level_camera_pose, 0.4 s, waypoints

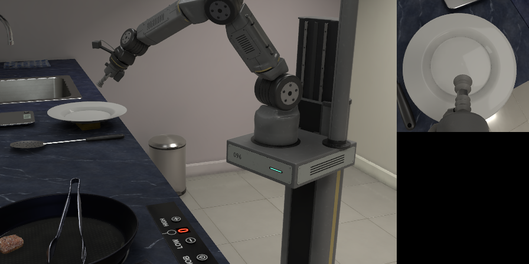R -335 361 1686, -65 75 12, -7 -22 97, 40. Base. Camera 1410, 0 30 95, 100 -1 0
R416590672435575512493478597040 B500500500

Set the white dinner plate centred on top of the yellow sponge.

R419588671430570513495476597040
